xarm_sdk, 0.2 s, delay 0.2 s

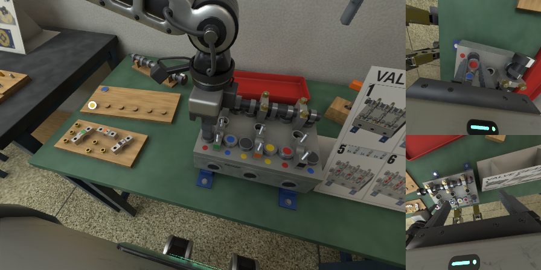R 468 -178 350, 0 0 -100, 0 -100 0, 110. L 360 68 154, 0 0 -100, 100 -1 0, 27. Base. Head 14 53. Camera 111 18 462, 58 15 -80, 25 -97 0
right.set_servo_cartesian([468.1, -178.1, 349.7, -180.0, 0.0, 0.0])
right.set_gripper_position(850)
left.set_servo_cartesian([359.7, 68.0, 154.5, 179.9, 0.0, 89.7])
left.set_gripper_position(206)
base.move(0.0, 0.0, 0.0)
head.move(14.5, 53.4)

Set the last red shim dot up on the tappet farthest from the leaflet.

right.set_servo_cartesian([468.2, -178.1, 349.7, -180.0, 0.0, 0.0])
left.set_servo_cartesian([360.0, 67.6, 132.3, 179.4, 0.2, 89.7])
left.set_gripper_position(0)
base.move(-0.1, 0.0, 0.0)
